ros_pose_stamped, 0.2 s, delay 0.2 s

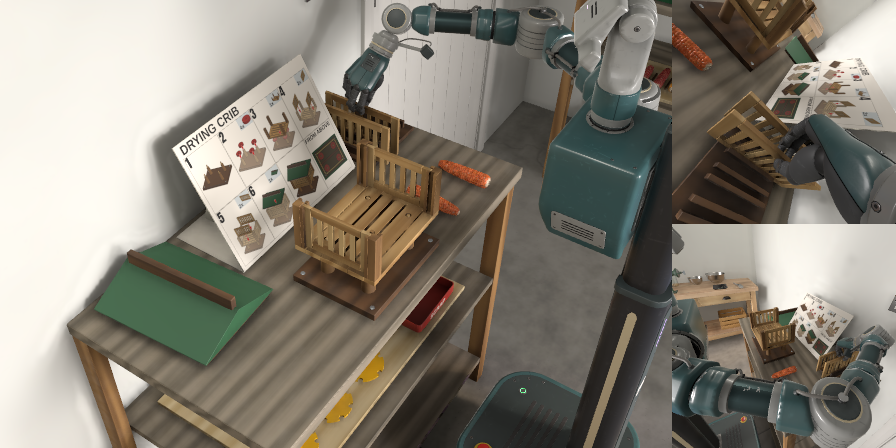R 663 -136 929, 21 0 -98, -2 100 0, 5, tips 15 38 124, 21 58 123, 3 57 122, -10 40 66, -21 39 60. Base. Camera -251 1228 2063, 43 -59 -68, -81 -58 -2
pose: {position: {x: 0.6631, y: -0.1363, z: 0.9289}, orientation: {x: -0.009, y: 0.994, z: 0.001, w: 0.107}}
gripper: {position: 0.0046}
thumb: {thumb_x: 0.0153, thumb_y: 0.0378, thumb_z: 0.1240}
index: {index_x: 0.0210, index_y: 0.0577, index_z: 0.1234}
middle: {middle_x: 0.0034, middle_y: 0.0571, middle_z: 0.1220}
ring: {ring_x: -0.0100, ring_y: 0.0400, ring_z: 0.0661}
little: {little_x: -0.0214, little_y: 0.0391, little_z: 0.0596}
base: {forward: 0.0000, left: 0.0000, turn_left: 0.000}

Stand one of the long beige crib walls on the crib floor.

pose: {position: {x: 0.6632, y: -0.1370, z: 0.9385}, orientation: {x: -0.009, y: 0.994, z: 0.001, w: 0.107}}
gripper: {position: 0.0000}
thumb: {thumb_x: 0.0151, thumb_y: 0.0458, thumb_z: 0.1221}
index: {index_x: 0.0210, index_y: 0.0547, index_z: 0.1234}
middle: {middle_x: 0.0045, middle_y: 0.0530, middle_z: 0.1203}
ring: {ring_x: -0.0103, ring_y: 0.0402, ring_z: 0.0664}
little: {little_x: -0.0207, little_y: 0.0391, little_z: 0.0600}
base: {forward: -0.0001, left: 0.0001, turn_left: 0.000}
